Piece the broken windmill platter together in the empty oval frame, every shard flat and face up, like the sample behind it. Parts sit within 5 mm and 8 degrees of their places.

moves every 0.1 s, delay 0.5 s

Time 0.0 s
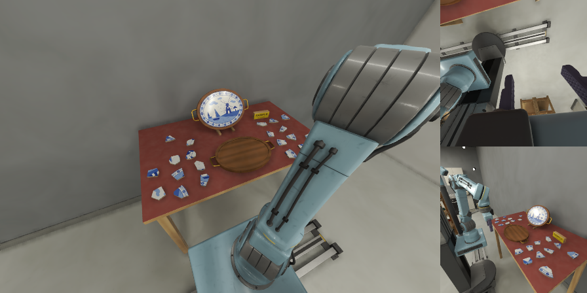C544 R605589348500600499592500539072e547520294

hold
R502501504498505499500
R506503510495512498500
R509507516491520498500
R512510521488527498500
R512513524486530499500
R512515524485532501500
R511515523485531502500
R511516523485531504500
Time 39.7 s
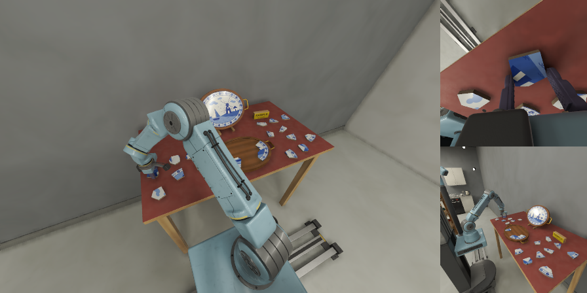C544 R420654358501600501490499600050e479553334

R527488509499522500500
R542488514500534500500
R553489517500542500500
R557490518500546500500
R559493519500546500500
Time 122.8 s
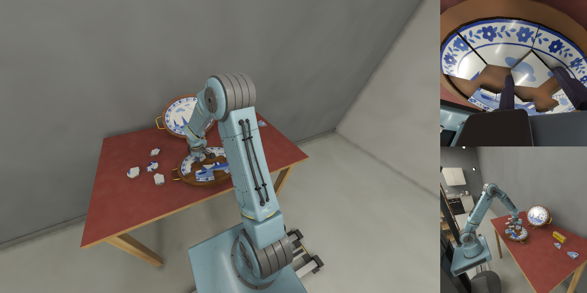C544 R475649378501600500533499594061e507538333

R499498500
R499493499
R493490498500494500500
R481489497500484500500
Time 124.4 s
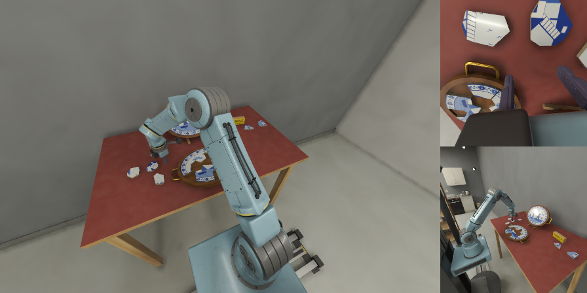C544 R431643372501600501421500561066e493548338

R480503497500483501500
R492501499
R499500500500498500500
hold
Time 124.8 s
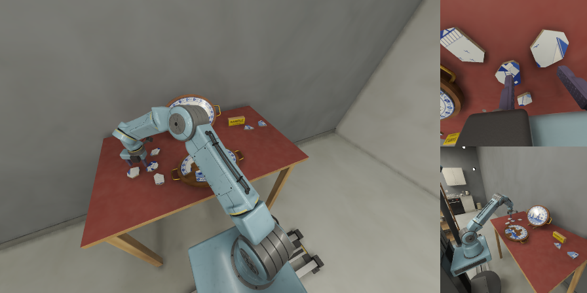C544 R406645368500600500400500496066e479562342

R500500500
R500504500
R500512500
R500517500
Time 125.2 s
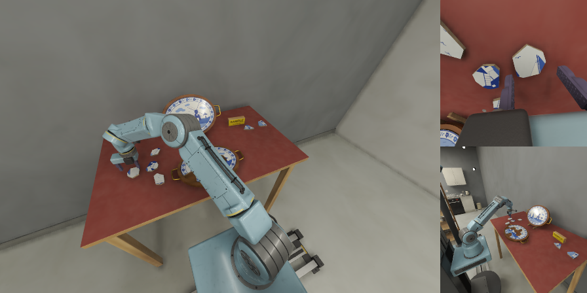C544 R399646367500600500403500475066e472569342

R500515500
R500511500
R500507500
R500505500500500500490
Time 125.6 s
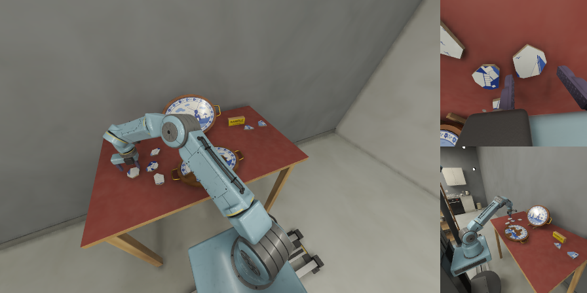C544 R399647367500600500403500475066e472569342

hold
hold
hold
R500496500500500500497
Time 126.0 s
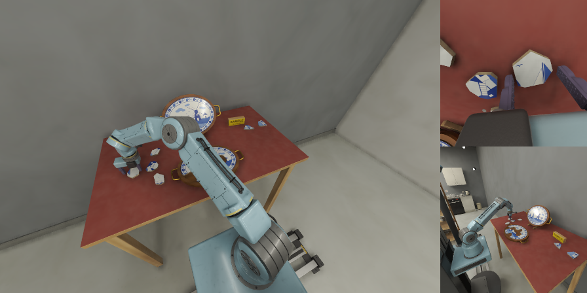C544 R399653367500600500403500475066e471572343

R500491500
R503488500500506500500
R509487500500516500500
R518487501500528500500
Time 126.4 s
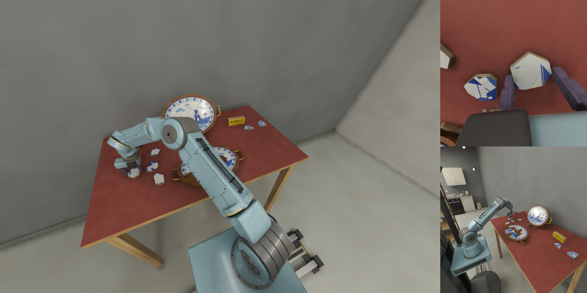C544 R399654367500600500403500475057e470572343

R527488501500538500500
R532490501500544500500
R534491501500545500500
R534493501500546499500
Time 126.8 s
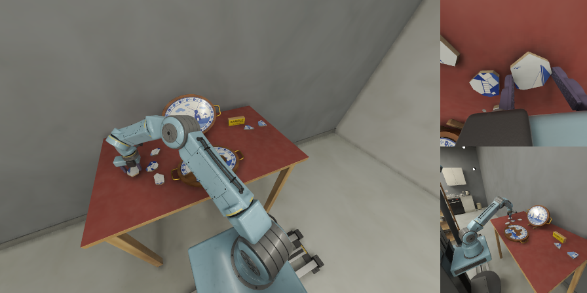C544 R400650367500600500402500481057e471570343

R534495501499546499500
R534496501500546500500
R535497501500546500500
R535498501500546500500
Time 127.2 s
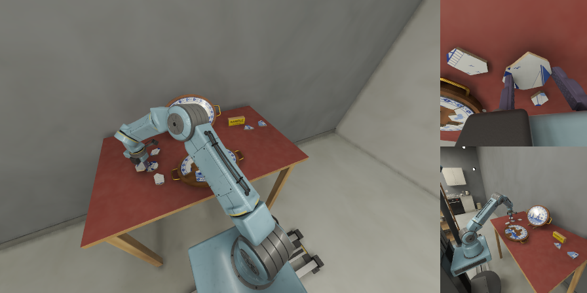C544 R412645368500600501408500540057e478560340

R535499502500546499500
R534499501500545499500
R534500501500545500500
R535501502500546500500
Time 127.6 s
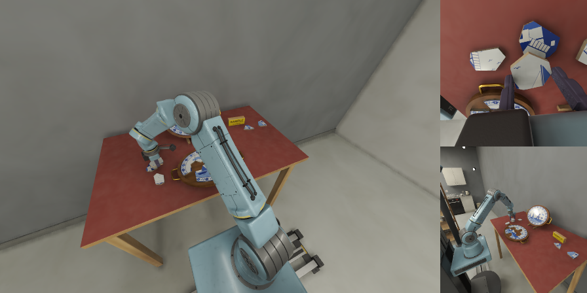C544 R428643368500600501456499590057e486549335

R535502502500547500500
R533503501500545499500
R532504501500542499500
R527505501500536500500
